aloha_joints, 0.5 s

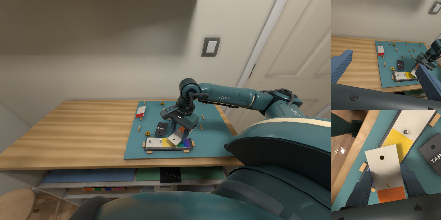R joints 56 69 -56 131 -92 94 -46, 328 -243 83, -3 13 -99, 97 25 0, 49. L joints 76 47 -13 136 -88 91 38, 344 134 422, 63 -66 -41, -72 -70 3, 110. Torso joints 379. Base. Head -31 40. Camera 102 -44 467, 66 -39 -64, -51 -86 0
[1.332, 0.825, -0.221, 2.380, -1.542, 1.586, 0.662, 1.00, 0.982, 1.204, -0.974, 2.293, -1.598, 1.634, -0.796, 0.44, 0.379, 0.000, 0.000, 0.000, -0.537, 0.698]

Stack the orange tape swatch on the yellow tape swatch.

[1.334, 0.824, -0.222, 2.380, -1.542, 1.586, 0.663, 1.00, 1.022, 0.854, -1.044, 2.210, -1.833, 1.699, 0.155, 0.33, 0.379, 0.000, 0.000, 0.000, -0.534, 0.699]
